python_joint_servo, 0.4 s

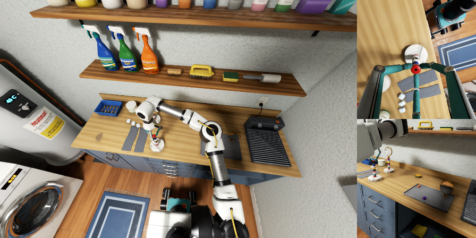R joints 110 -6 -92 64 -74 94 121, 497 214 183, 0 0 -100, -63 78 1, 20, tips 0 -18 199, 13 7 199, -14 8 199. Torso joints 310. Camera 109 4 965, 58 4 -82, 7 -100 0
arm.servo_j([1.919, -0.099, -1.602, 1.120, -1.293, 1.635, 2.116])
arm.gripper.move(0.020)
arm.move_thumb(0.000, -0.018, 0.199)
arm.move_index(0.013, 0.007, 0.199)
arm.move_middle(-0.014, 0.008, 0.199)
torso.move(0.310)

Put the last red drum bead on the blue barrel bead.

arm.servo_j([1.907, -0.095, -1.609, 1.133, -1.301, 1.623, 2.122])
arm.gripper.move(0.005)
arm.move_thumb(0.000, -0.008, 0.196)
arm.move_index(0.002, -0.002, 0.194)
arm.move_middle(-0.003, 0.001, 0.195)
